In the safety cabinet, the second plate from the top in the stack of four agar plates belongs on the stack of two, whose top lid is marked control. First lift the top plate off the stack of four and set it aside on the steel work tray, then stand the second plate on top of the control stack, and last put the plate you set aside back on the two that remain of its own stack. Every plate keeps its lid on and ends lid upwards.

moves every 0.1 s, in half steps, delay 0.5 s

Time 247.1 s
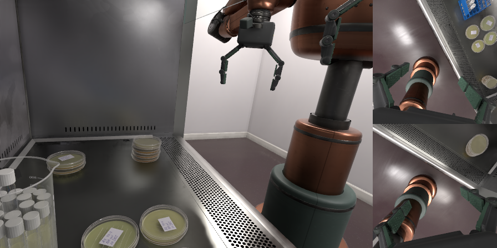C516 R547511410500600500408500539138e534455497 L577493337500600500408500539138e662426317

hold
R500504500 L500504500e500494496
R500514500e502514499 L500514500e495488487
R500528500e503530501 L502528499e493490481
R500542500e503544501 L502542499e493502481
R500554500e503550501 L500554500e494514485
R502558499e503550501 L500558500e493522488
R503554501e503550501 L500554500e495524491
R503552501e503548501 L500550500e495528491
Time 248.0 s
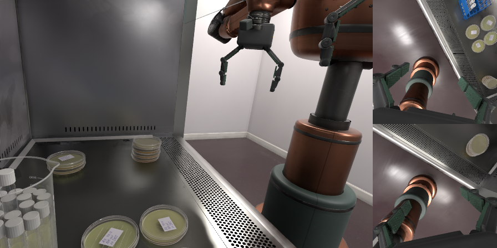C516 R547513410500600500408500539138e534456498 L577495337500600500408500539138e662425316

R500546500e503548501 L503546501e496530493
R500546500e503548501 L500546500e496530493
R500546500e503548501 L500548500e496532493
R501548502e500548500 L500548500e497532495
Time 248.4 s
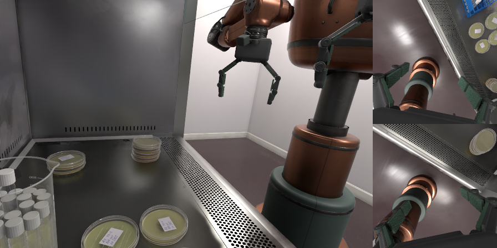C516 R547524410500600500408500539138e535467498 L577506337500600500408500539138e660428313

R500546500e500548500 L500546500e497532495
R500546500e503548501 L502546499e496532493
R500546500e506550499 L501546502e494530494
R500542500e507552500 L501542502e494526494
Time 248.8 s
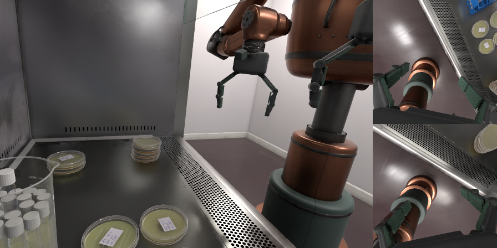C516 R547532410500600500408500539138e535473498 L577514337500600500408500539138e659432312

R500532500e503548498 L500530500e495520491
Re503532498 L502516499e496506493
Le497496495
hold
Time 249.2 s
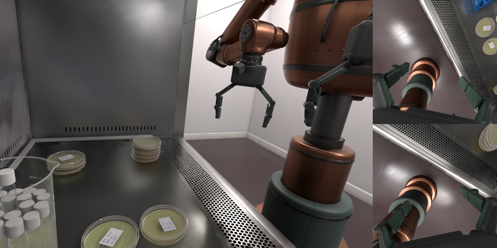C516 R547542410500600500408500539138e536485498 L577524337500600500408500539138e658440311

hold
L500502500
hold
R500502500500500500468
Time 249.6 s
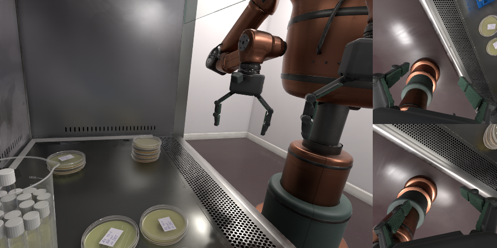C516 R547546410500600500408500539138e537491498 L577528337500600500408500539138e658442310

R488502500498504504500
R472502500492508507500
R453502500488516514500
R440502501483522519500
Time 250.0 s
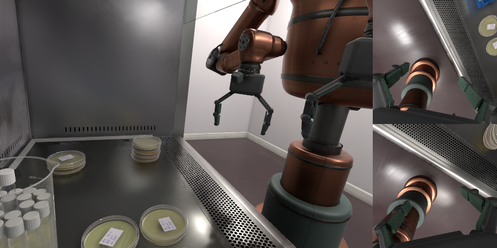C516 R547546410500600500408500539138e537491498 L577528337500600500408500539138e657441310

R434502499480526521500
R436502498478526522500
R441502498478528525500
R443502499478528525500
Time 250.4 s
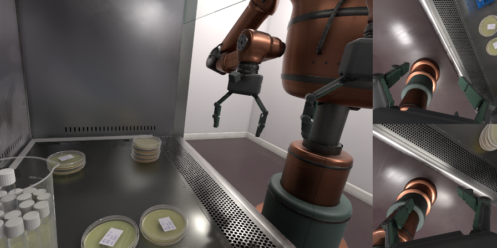C516 R543546410497600497409499542120e537491499 L577528337500600500408500539138e657441310

R445502498478528525500
R445500498479526524500
R446500499479526524500
R446500499479526524500
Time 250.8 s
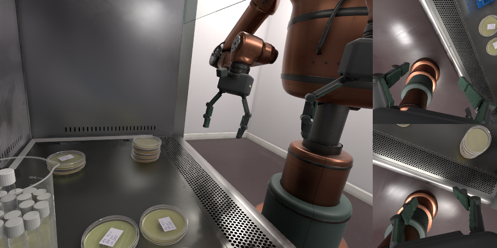C516 R530547410481597485419493559106e543487508 L577528337500600500408500539138e657441310

R446502499478528525500
R446502499478528525500e555508502
R446500499478528525500
R442500500479526524500
